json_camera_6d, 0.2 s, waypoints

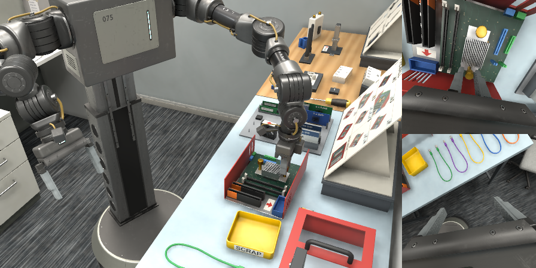R -301 116 929, 38 89 26, -66 45 -60, 110. L 267 107 1196, 4 81 58, 46 -53 71, 24. Base. Camera 857, -3 -81 -58
{"right": {"position": [-0.301, 0.116, 0.929], "rotation": [0.649, -0.058, -0.759, -0.659, 0.454, -0.599], "gripper": 0.110}, "left": {"position": [0.267, 0.107, 1.196], "rotation": [-0.886, -0.244, 0.395, 0.463, -0.529, 0.712], "gripper": 0.024}, "base": [0.000, 0.000, 0.000]}

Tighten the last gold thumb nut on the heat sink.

{"right": {"position": [-0.301, 0.115, 0.929], "rotation": [0.655, -0.062, -0.753, -0.651, 0.460, -0.604], "gripper": 0.110}, "left": {"position": [0.268, 0.106, 1.196], "rotation": [-0.953, -0.149, 0.263, 0.300, -0.563, 0.770], "gripper": 0.018}, "base": [0.000, 0.000, 0.000]}
